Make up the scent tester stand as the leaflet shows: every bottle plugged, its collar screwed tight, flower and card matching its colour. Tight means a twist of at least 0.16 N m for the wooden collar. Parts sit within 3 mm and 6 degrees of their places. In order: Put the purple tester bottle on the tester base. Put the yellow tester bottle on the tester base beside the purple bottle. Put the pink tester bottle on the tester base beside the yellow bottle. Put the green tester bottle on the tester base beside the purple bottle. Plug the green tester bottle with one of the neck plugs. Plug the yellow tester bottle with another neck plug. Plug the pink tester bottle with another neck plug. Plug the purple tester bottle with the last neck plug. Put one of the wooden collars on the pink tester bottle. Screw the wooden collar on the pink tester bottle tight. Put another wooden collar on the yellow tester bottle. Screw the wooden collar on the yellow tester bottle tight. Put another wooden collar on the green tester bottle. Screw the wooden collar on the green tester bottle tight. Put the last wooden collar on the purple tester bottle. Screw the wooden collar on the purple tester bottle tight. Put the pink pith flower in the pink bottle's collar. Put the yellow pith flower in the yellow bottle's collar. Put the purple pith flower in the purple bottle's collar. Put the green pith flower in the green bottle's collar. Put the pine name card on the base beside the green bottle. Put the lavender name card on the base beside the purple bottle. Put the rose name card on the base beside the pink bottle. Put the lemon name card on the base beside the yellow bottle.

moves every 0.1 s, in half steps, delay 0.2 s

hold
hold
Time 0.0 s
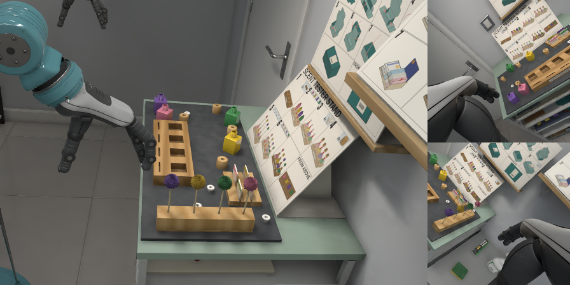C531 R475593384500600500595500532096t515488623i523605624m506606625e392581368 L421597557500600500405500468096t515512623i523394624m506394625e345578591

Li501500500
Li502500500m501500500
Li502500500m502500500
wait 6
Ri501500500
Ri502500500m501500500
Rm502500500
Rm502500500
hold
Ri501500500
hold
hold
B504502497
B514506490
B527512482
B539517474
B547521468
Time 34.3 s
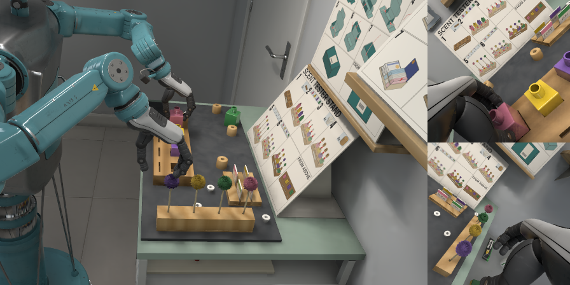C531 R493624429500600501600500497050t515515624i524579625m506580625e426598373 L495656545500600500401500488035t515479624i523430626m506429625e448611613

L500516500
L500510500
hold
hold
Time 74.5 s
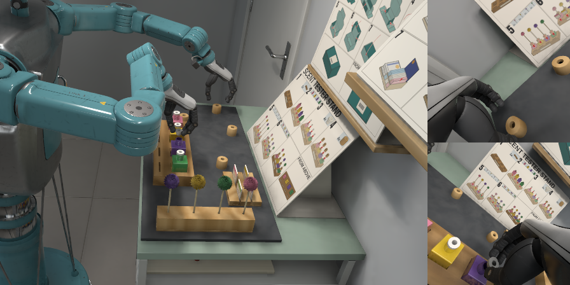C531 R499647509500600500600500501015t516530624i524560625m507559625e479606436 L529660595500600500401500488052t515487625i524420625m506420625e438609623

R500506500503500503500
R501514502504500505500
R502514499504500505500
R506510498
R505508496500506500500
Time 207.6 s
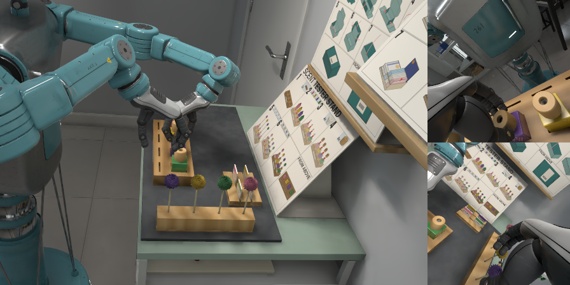C531 R490624452501600500600499509050t515514625i523579625m507579626e437580381 L499653509500600500591501542025t515475624i524436625m506435625e464603552

L503500501
hold
hold
Li499504499
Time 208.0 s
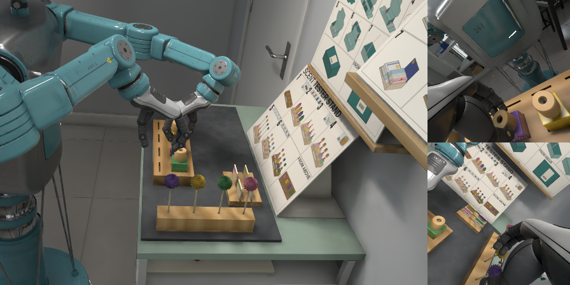C531 R490624452501600500600499509050t515514625i523579625m507579626e437580381 L499652509500600500591500542025t515475624i524436625m506435625e464603551

L501502502500494500500t500497500i500502500m500501500
L500502500500484500500t500501500i501500500m500499500
L501500502500464500500i500499500e508500564
L501502502500442500500t500502500i500498500m500498500
L501502502500416500500t500502500i499497500m500498500
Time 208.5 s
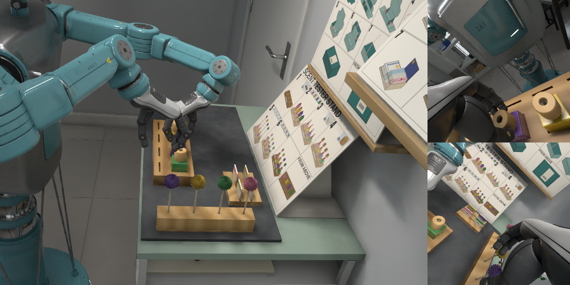C531 R490624451501600500600499509050t515514625i523579625m507579626e437580381 L499652509500600500588500547026t515476625i524435626m506434625e464603554

L500500500499396498500t500503500i500497500m500498500e486500633
L500498500499388498500t500502500m500498500
L498498501498390501500i500499500e472468604
L500498500496402500500e477448572
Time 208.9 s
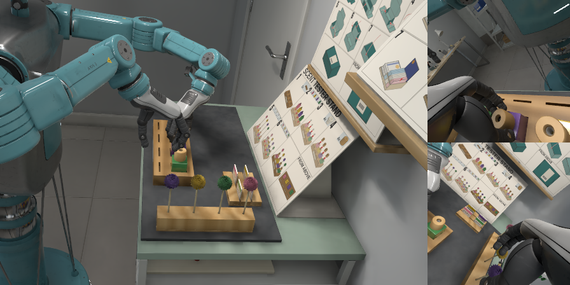C531 R490624452501600500600499509050t515514625i523579625m507579626e437580381 L499653509501600502549498587032t514478624i524432626m506430625e464604577

L500498500496414500500
L499498498497422499500
L498498501498426501500
L498500501498428501500e495456493
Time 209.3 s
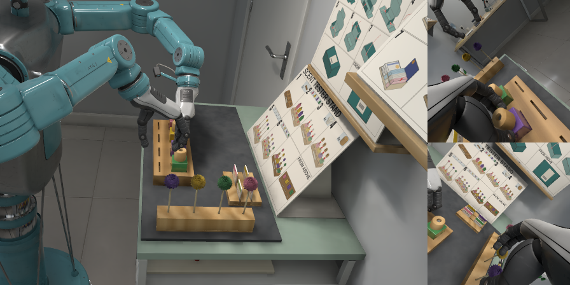C531 R490624452501600500600499509050t515514625i523579625m507579626e437580381 L499653509500600501478499597034t514479624i524430626m506429625e460594593

L499500498498430501500i499501499e502498495
L499500498500418500500e512544491
L500500500500400500500e520546464
L502498499499386498500
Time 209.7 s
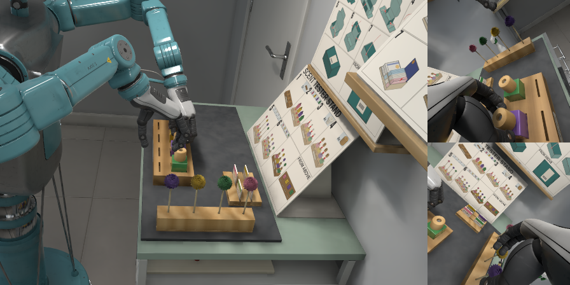C531 R490624452501600500600499509050t515514625i523579625m507579626e437580381 L499653509499600500431499573034t514479624i524431625m506429625e459587593

L502498499501384497500
L502498499502384499500i501500501e522502399
L502500499502384499500
L500500500502384499500t501499500i500498500
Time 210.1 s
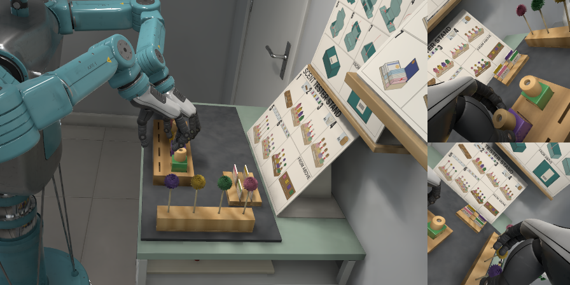C531 R490624452501600500600499509050t515514625i523579625m507579626e437580381 L499652509499600500400499503034t514479624i523431625m506429625e463593582

L497500499503384501500i500498500m500499500e501520400
L497500499503384501500
L497500499503384501500i500499500e488500404
L497502499502396499500e482482417
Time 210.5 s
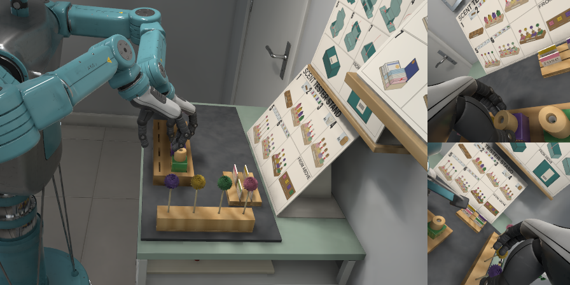C531 R490624452501600500600499509050t515514625i523579625m507579626e437580381 L500652509500600499432499427034t515479624i524430625m506429625e465596561

L500498500501416497500e482478432
L500498500500446500500
L500498500500476500500
hold
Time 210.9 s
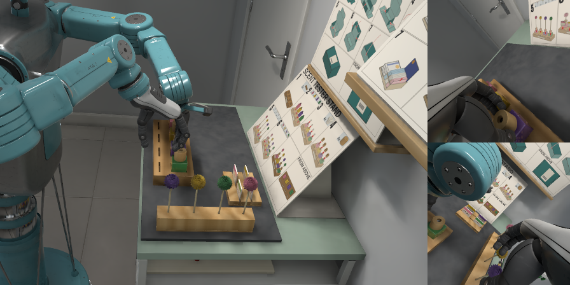C531 R490624451501600500600499509050t515514625i523579625m507579626e437580381 L499652509500600500501500400035t515478624i524429625m506429625e462595543

hold
Lt500499500
L500500500500502500500t500494500i500505500m500505500
hold
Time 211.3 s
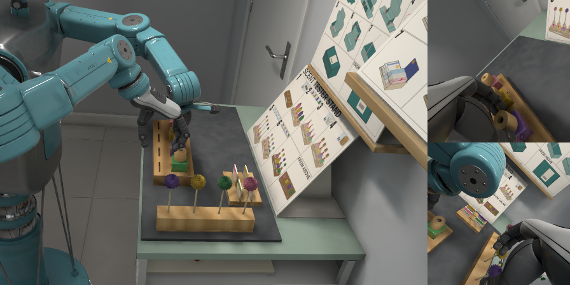C531 R490624452501600500600499509050t515514625i523579625m507579626e437580381 L499652509500600500512500401035t515478624i524429625m506429625e461595541

L500500500500504500500t500499500i500505500m500505500
L500500500500506500500t500502500i500505500m500505500
L501500502500512500500t500497500i500501500m500501500
L500500500500522500500t500490498i500502499m500501499
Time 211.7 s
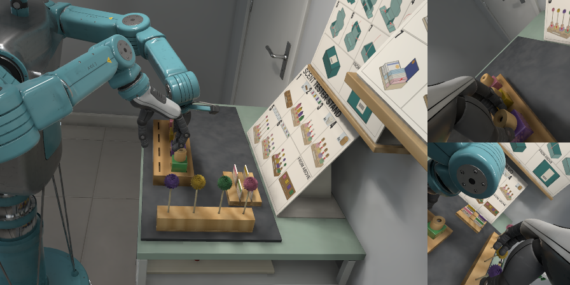C531 R490624452501600500600499509050t515514625i523579625m507579626e437580381 L499652509500600500510500400028t515476625i524433626m506433625e461595541

L500502500500544500500t501485497i499503499m500502499e510500535
L500502500500568500500t500486496i499505498m500504498
L500502500498590501500t500487497i499506499m500506498e515498569
L500502500498604501500e512500585
